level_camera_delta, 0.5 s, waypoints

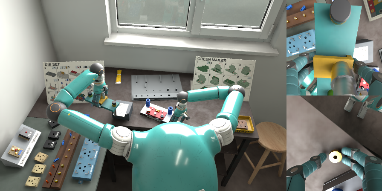R 246 1211 998, 0 100 0, -83 0 -56, 32, tips 0 -25 145, 12 24 146, -12 24 147. L -236 990 977, 0 100 0, 44 -1 90, 65, tips 0 41 145, 12 -41 146, -12 -41 146. Base. Camera 1979, 1 69 72, 100 -1 0

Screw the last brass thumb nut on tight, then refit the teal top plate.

R500500499500500500485t500509500i500493500m500492500 L501495499500500500485t500454482i500540489m500541487 B500500500
